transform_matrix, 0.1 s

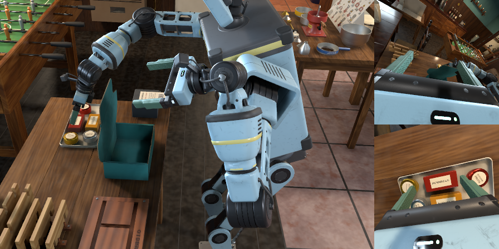R 650 -176 75, 36 -2 -93, -5 -100 0, 110. L 353 354 518, 87 -38 -31, -27 -90 34, 110. Base. Camera 338 1187 1002, -9 -81 -59, -100 7 4
right matrix: 0.931 -0.051 0.361 0.650 -0.047 -0.999 -0.018 -0.176 0.361 0.000 -0.933 0.075; gripper: 0.110
left matrix: 0.411 -0.265 0.872 0.353 0.218 -0.900 -0.377 0.354 0.885 0.345 -0.312 0.518; gripper: 0.110
base: 0.000 0.000 0.000

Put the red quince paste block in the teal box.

right matrix: 0.931 -0.050 0.361 0.651 -0.047 -0.999 -0.018 -0.177 0.362 0.000 -0.932 0.071
